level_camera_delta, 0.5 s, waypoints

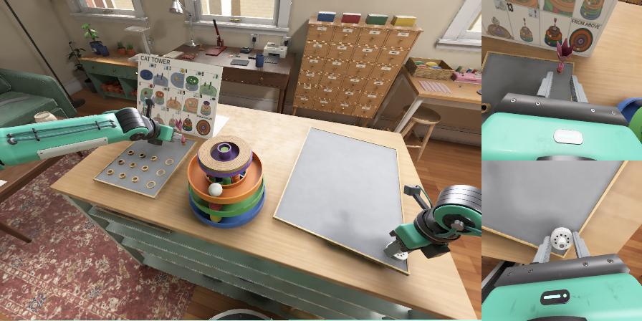R 416 535 196, 0 100 1, 99 0 17, 44. L -255 467 594, 24 71 67, 94 1 -35, 35. Base. Camera 559, 0 71 70, 100 0 0

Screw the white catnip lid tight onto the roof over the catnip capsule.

R486451518500497500496 L500500500 B500500500
